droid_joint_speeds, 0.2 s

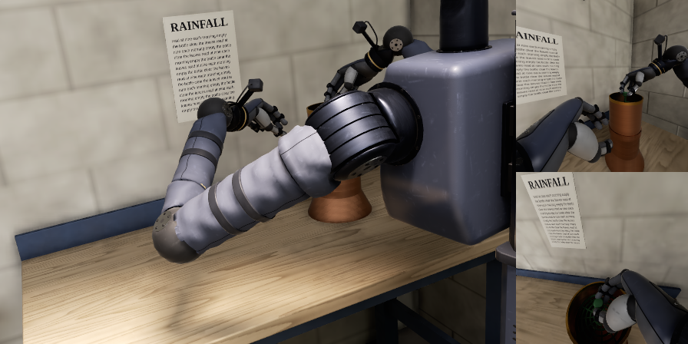R joints 53 42 -24 110 58 -82 67, 591 -182 1036, 15 62 -77, 97 -23 1, 13, tips 15 34 123, 23 62 125, 6 61 125, -10 43 56, -22 42 51. L joints 51 38 -39 107 86 -49 20, 539 27 1013, -8 -73 -68, -78 47 -41, 24, tips 15 -27 124, 24 -66 126, 7 -66 125, -10 -40 67, -21 -39 59. Torso joints 605. Base. Camera -479 705 1294, 82 -48 -30, -53 -84 -12

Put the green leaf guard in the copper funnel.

[0.00, 0.00, 0.00, 0.00, 0.00, 0.00, 0.00, 0.83, -0.004, -0.079, 0.023, 0.004, 0.051, 0.010, 0.001, 0.034, 0.011, 0.000, 0.000, 0.000, 0.000, 0.000, 0.000, 0.00, 0.00, 0.00, 0.00, 0.00, 0.00, 0.00, 0.74, 0.000, 0.000, 0.000, 0.000, 0.000, 0.000, 0.000, 0.000, 0.000, 0.000, 0.000, 0.000, 0.000, 0.000, 0.000, 0.000, 0.000, 0.000, 0.00]
